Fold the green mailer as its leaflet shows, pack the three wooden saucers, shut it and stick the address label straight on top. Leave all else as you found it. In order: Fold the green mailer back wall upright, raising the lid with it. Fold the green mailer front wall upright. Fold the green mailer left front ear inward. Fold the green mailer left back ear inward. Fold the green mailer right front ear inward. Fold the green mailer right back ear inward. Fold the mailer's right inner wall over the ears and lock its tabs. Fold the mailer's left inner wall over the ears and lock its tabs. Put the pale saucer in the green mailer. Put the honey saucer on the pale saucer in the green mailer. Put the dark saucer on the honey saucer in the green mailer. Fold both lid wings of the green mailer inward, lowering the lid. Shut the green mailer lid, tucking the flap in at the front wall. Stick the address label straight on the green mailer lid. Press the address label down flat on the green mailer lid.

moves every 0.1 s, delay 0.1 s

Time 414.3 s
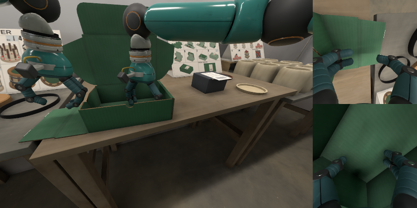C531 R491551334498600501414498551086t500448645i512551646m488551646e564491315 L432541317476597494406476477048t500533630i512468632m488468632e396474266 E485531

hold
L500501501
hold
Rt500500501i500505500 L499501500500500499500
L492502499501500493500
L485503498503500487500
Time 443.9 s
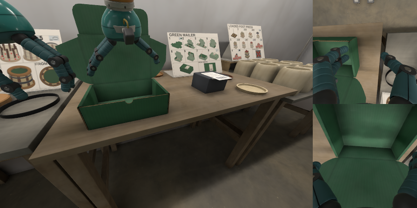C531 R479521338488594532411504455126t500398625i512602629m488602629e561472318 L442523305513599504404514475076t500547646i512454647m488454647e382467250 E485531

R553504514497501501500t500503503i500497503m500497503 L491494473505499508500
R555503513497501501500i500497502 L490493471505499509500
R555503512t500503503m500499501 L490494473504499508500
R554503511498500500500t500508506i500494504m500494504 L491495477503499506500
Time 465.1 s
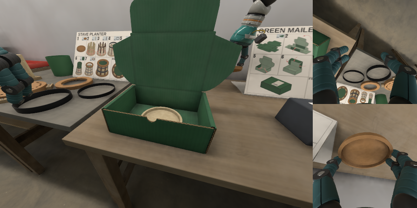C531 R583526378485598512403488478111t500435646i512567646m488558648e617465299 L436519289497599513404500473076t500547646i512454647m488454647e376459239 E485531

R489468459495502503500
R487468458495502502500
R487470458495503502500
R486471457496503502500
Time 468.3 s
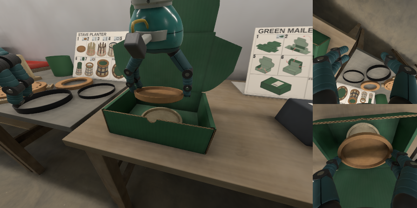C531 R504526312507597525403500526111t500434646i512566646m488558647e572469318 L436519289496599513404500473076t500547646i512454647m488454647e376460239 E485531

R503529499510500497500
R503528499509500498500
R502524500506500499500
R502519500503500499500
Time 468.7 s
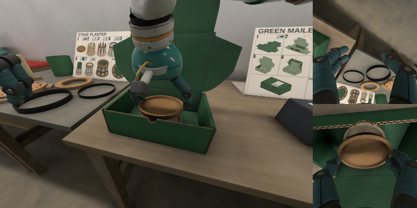C531 R506538312510592537403500526111t500434646i512566646m488558647e569475318 L436519289497599513404500473076t500547646i512454647m488454647e376460239 E485531

R501514501
R500511500t500510502i500484503m500498500
R500506500t500503501i500495501m500499500
Rt500499500i500501500m500501500
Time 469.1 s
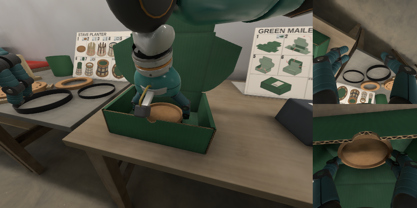C531 R506544313511591540403500526111t500434646i512566646m488558647e569480317 L436519289496599513404500473076t500547646i512454647m488454647e376460239 E485531

R500500500t500498500i500502500m500503500
Rt500497500i500503500m500504500
Rt500496500i500504500m500505500
Rt500490498i500510498m500517498
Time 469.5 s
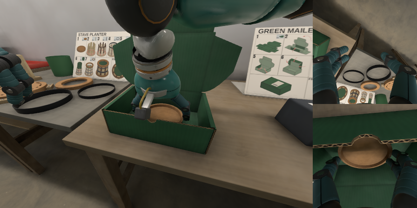C531 R506545312511591540403500526116t500432646i512569646m488560647e569480317 L436519289496599513404500473076t500547646i512454647m488454647e376460239 E485531

Rt500490497i500510498m500521495
Rt500492497i500507498
Rm500506497
hold
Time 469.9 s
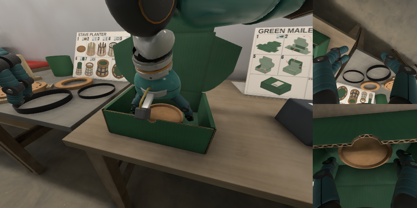C531 R506545312511591540403500526126t500422644i512579644m488579644e569480317 L436519289497599513404500473076t500547646i512454647m488454647e376460239 E485531

Rm500498501
hold
hold
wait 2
R499481498t500498499i500502499m500502499e498485503
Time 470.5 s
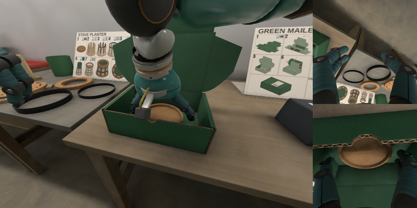C531 R506545312511591540403500526126t500420643i512579643m488579644e569480317 L436519289497599513404500473076t500547646i512454647m488454647e376460239 E485531

R499463497t500497498i500503498m500503498e497464505
R500456497498499501500e502459504
R504459498495499502500e514468501
R516462500490499504500e536475497
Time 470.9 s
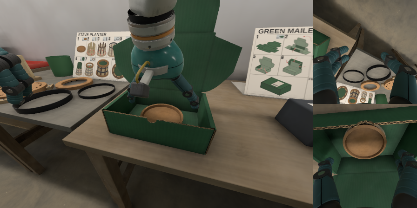C531 R506533312510591539403500526126t500417641i512581642m488581643e568469319 L436519289496599513404500473076t500547646i512454647m488454647e376460239 E485531

R528463503486498506500m500501499
R539468502485498506500t500499500
R545470500487498505500
R548475498488499505500
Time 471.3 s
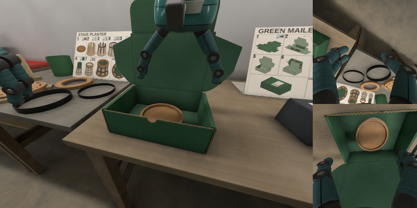C531 R517517312502597523403497523126t500416641i512582642m488582642e588458315 L436519289497599513404500473076t500547646i512454647m488454647e376460239 E485531

R549481496489499504500t500499499i500502499m500502499
R552485495491499503500
R553489493492499502500
R553494492493500502500
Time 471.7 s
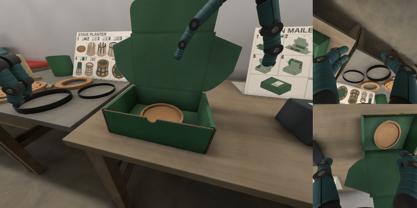C531 R538508310496600508403494522126t500415640i512583641m488583641e615451299 L436519289497599513404500473076t500547646i512454647m488454647e376460239 E485531

R553499492494500502500t500499499
R553502492495499501500
R553505493495499500500
R553508494496500500500
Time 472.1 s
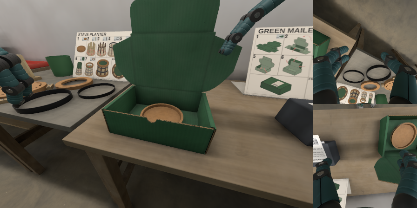C531 R560507307492600499403493522126t500415639i512584641m488584641e632443275 L436519289497599513404500473076t500547646i512454647m488454647e376460239 E485531

R552510495497500500500t500499500i500501499m500501499
R552511496498500500500e506485458
R552512497i500501499m500501499
R551513498499500500500
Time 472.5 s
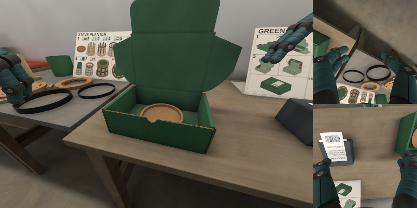C531 R583511305492600494403494523126t500413639i512584640m488584640e637434254 L436519289497599513404500473076t500547646i512454647m488454647e376460239 E485531

R552515499t500500499i500501499m500501499
R552515500500500499500
R551515501
R551515503501500499500m500501500
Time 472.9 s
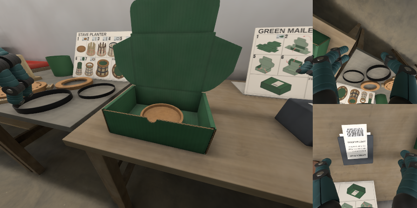C531 R603516305492599494403493523126t500414639i512585640m488585640e637430244 L436519289497599513404500473076t500547646i512454647m488454647e376460239 E485531

R551515504502501498500
R551515504
R551515505502500498500e503506503
R550515507503500498500e504508505
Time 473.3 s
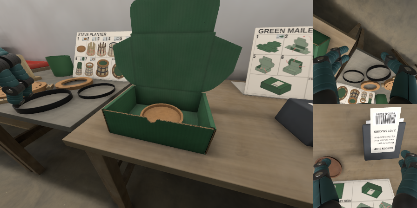C531 R628524307494600495403495524126t500413638i512586639m488586639e637430243 L436519289497599513404500473076t500547646i512454647m488454647e376460239 E485531

R550514507503501498500
R550514507503501498500
R550514508504501497500
R547513509505501496500
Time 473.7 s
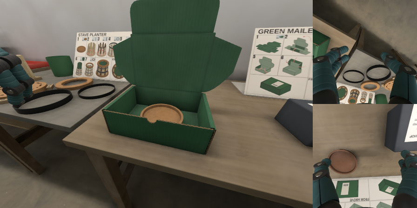C531 R650530310496600499403496524126t500413638i512586639m488586639e638434247 L436520289497599513404500473076t500547646i512454647m488454647e376460239 E485531

R541511508506501496500
R533509507508502496500
R525507506509502496500
R515504503506501497500
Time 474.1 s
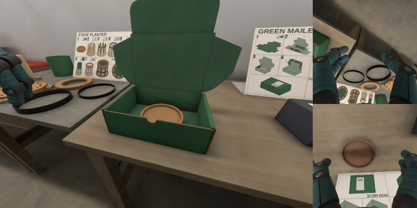C531 R666535313500600506403498525126t500413638i512586639m488586639e639437252 L436520289497599513404500473076t500547646i512454647m488454647e376460239 E485531

hold
hold
hold
hold
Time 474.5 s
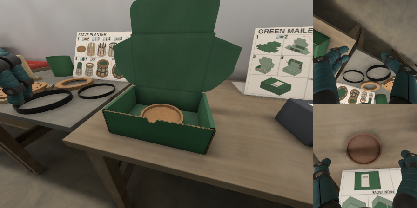C531 R672536315503599513403500526126t500413638i512586639m488586639e639438252 L436520289497599513404500473076t500547646i512454647m488454647e376460239 E485531

hold
R503513503t500499500i500501500m500498501
R505525507t500502501i500498501m500495502
R505528508t500503503i500496503m500496503
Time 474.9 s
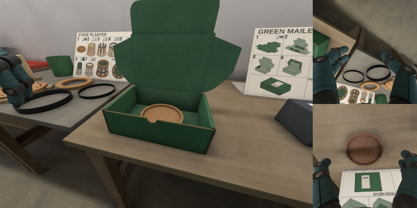C531 R672538315503599513404500526126t500413638i512586639m488586639e639439253 L436520289497599513404500473076t500547646i512454647m488454647e376460239 E485531

R504524505t500504503m500496503
R502520502t500503503i500497503m500497503
R500516500t500502501i500499500m500499501
R500509500t500506503i500496502m500495502
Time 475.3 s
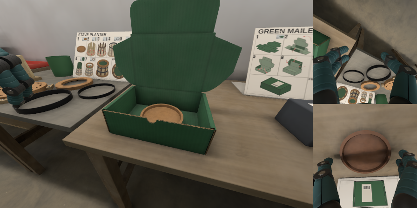C531 R674548317503599513403500526126t500416641i512583642m488582643e638444261 L436520289497599513404500473076t500547646i512454647m488454647e376460239 E485531

Rt500502501i500498501m500499500
hold
Rt500502501i500498501m500497502
Rt500511503i500490504m500489503
Ri500489504
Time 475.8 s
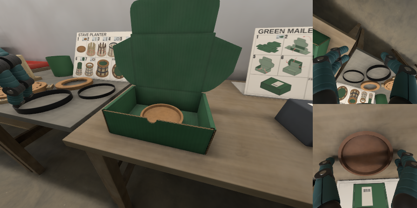C531 R674551317504599513404500526126t500419642i512580643m488579644e638445262 L436520289497599513404500473076t500547646i512454647m488454647e376460239 E485531

Rt500509502m500490502
Ri500489501m500487501
Rt500502500i500488500m500488500
Rt500499500i500489500m500501500
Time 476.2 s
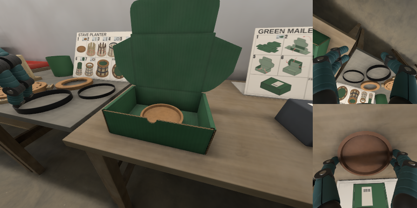C531 R674551317504599513403500526122t500431645i512570647m488568647e638445262 L436520289497599513404500473076t500547646i512454647m488454647e376460239 E485531

Rt500500501i500498500m500501500
Rt500508503m500497501
Rt500514504i500496502m500490502
Rt500517504i500491502m500487502
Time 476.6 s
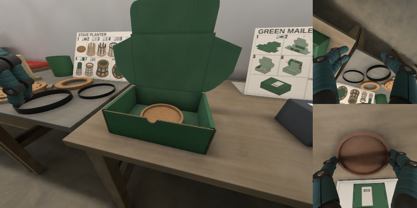C531 R674551317504599513404500526119t500428645i512563646m488564647e638445262 L436520289497599513404500473076t500547646i512454647m488454647e376460239 E485531

Ri500489502
Rt500515503i500488502m500486502
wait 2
R498489500
R494476500500498500500
R481469501500495500500
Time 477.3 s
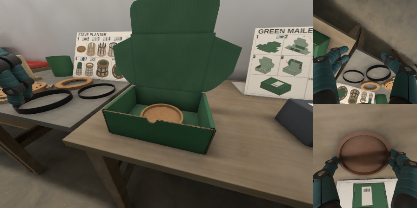C531 R674550317504599513403500526115t500431646i512563647m488563647e638444261 L436520289497599513404500473076t500547646i512454647m488454647e376460239 E485531

R465468502499492500500
R457470502499491499500
R455471503499491499500e499488477
R454473503499491500500
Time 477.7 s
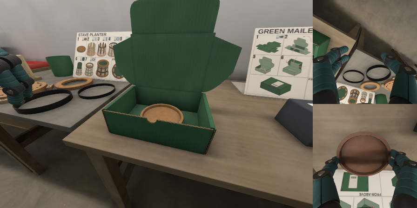C531 R661536318503599513401501516115t500431646i512563647m488563647e638437251 L436520289496599513404500473076t500547646i512454647m488454647e376460239 E485531

R454474504500491501500
R453476504500490501500
R453477505500490500500
R453478505499490500500
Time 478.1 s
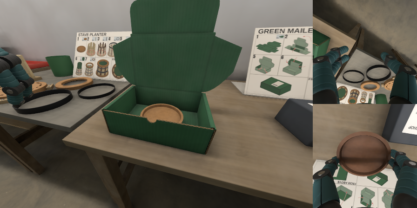C531 R641525319501599513400501502115t500431646i512563647m488563647e638433245 L436519289496599513404500473076t500547646i512454647m488454647e376460239 E485531

R452478505499491501500
R451479505500491501500
R450479504500491501500
R451480503500492501500
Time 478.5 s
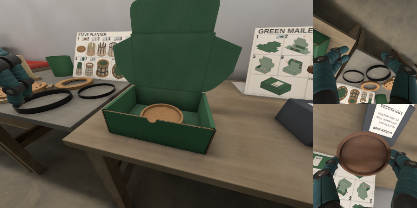C531 R620515321499599513401501488115t500431646i512563647m488563647e637432245 L436519289496599513404500473076t500547646i512454647m488454647e376460239 E485531

R452481504500493501500
R454483503501493500500
R461485502501493500500
R477491501
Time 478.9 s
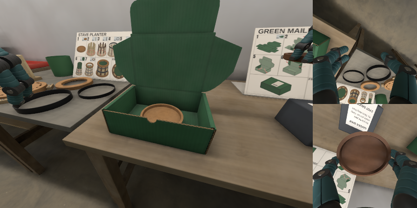C531 R599507322498599513403501477115t500431646i512563647m488563647e637434251 L436519289496599513404500473076t500547646i512454647m488454647e376460239 E485531

R492497501
hold
hold
B500501499
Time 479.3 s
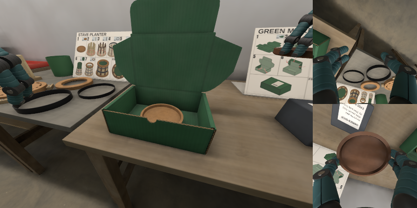C531 R593505323497599513404500474115t500431646i512563647m488563647e637435254 L436519289496599513404500473076t500547646i512454647m488454647e376460239 E485531

B498503494
B495509484
B492516471
B489522460
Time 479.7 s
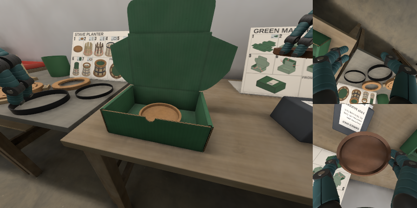C531 R593505323497599513403500474115t500431646i512563647m488563647e637435254 L436519289496599513404500473076t500547646i512454647m488454647e376460238 E485531

B486527451
R499499499 B484531443
B483534437
B483536434
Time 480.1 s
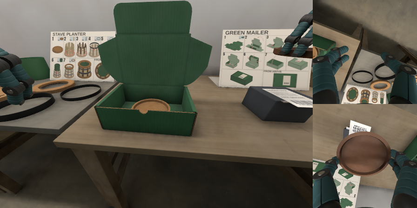C531 R593505323497599513404500474115t500431646i512563647m488563647e637435258 L436519289496599513404500473076t500547646i512454647m488454647e376460237 E485531

B483537433
Rt500514503i500488502m500486502 B483536435
B484533439
B485530444
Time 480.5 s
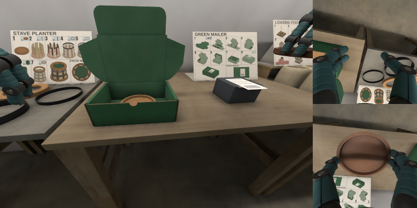C531 R593505323497599514404500474115t500431646i512563647m488563647e637435258 L436519289497599513404500473076t500547646i512454647m488454647e377460237 E485531

B487526452
B489521462
B493514473
B496508485
